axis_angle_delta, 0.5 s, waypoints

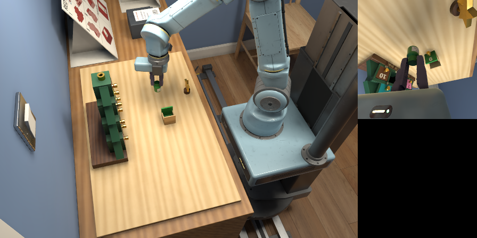R 423 -128 904, 4 12 -99, -94 34 0, 18. Camera 552 617 1678, -16 -59 -79, -97 25 0

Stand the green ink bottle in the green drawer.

position: -1.5 9.7 0.5; rotation: 0.03 0.00 1.00 19.7; gripper: 1.4
